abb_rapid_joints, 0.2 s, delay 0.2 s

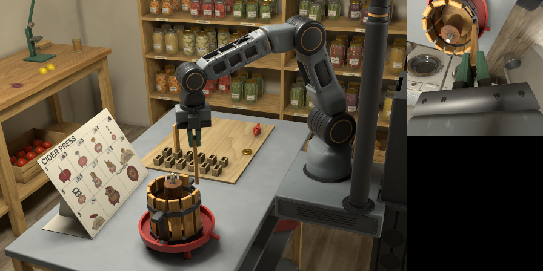R joints -43 14 94 0 71 -77, 386 300 342, 1 0 -100, -87 -49 -1, 9. Torso joints 591. Base. Camera -177 1420 971, 39 -81 -44, -91 -41 -5
MoveAbsJ [-42.7,13.9,94.4,-0.2,71.3,-76.6], vmax, fine, tool0;
g_MoveTo 9.3;
Set_torso [591.4];
Set_base [0.0,0.0,0.0];

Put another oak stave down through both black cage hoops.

MoveAbsJ [-42.7,15.1,96.5,0.5,68.2,-76.9], vmax, fine, tool0;
g_MoveTo 6.8;
